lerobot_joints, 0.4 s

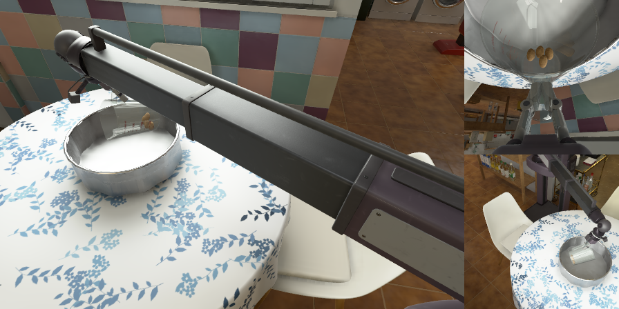R joints -62 255 287 -25 -93 -83, 602 852 976, 35 -25 -90, 59 81 1, 5. Torso joints 652. Camera -50 425 1435, 71 11 -69, 16 -99 2
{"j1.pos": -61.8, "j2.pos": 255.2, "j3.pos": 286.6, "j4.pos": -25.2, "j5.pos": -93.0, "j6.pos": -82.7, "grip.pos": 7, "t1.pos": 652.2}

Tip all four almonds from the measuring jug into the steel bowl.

{"j1.pos": -64.2, "j2.pos": 259.1, "j3.pos": 290.1, "j4.pos": -41.7, "j5.pos": -96.7, "j6.pos": -82.2, "grip.pos": 0, "t1.pos": 653.7}
